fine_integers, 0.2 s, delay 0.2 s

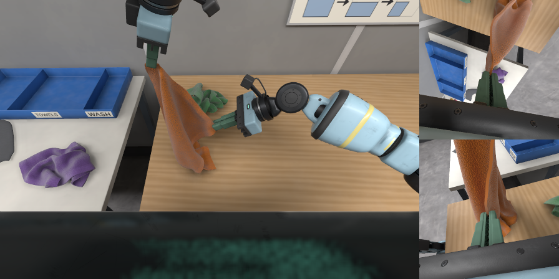R 471 -23 1014, 9 83 -55, 100 -7 5, 3. L 469 119 1214, 22 33 -92, -97 -1 -23, 2. Base. Head 0 52. Camera 89 0 1433, 62 0 -79, 0 -100 0
47104,-2253,101357,-16814,-16141,-9607,291,46931,11869,121443,-19856,18923,1002,247,0,0,0,1,9076

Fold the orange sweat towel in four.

47203,-4882,107351,-18741,-18098,-8303,423,47167,13685,123106,-20052,19143,-162,175,2,-13,0,-5,9076
